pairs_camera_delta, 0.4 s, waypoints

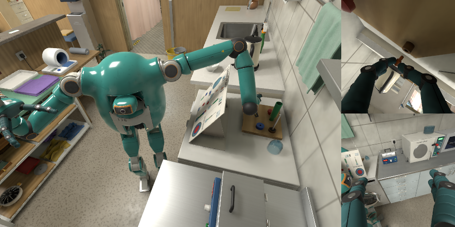R -462 42 585, 86 51 -8, -46 68 -57, 126, tips 0 -75 146, 12 74 147, -12 74 147. L 499 -86 1058, 44 -26 86, -80 31 51, 12, tips 0 7 144, 12 -12 149, -12 -32 147. Base. Camera 777, -7 -71 -70

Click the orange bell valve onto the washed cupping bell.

R: position x=+1 y=+0 z=+1 | L: position x=+1 y=+10 z=+4 rotation rx=-1.1 ry=+1.7 rz=-1.7 grip=-12 thumb thumb_x=+0 thumb_y=-4 thumb_z=-2 index index_x=+0 index_y=+6 index_z=-2 middle middle_x=+0 middle_y=+0 middle_z=+0 | base forward=+0 left=+0 turn_left=+0.0
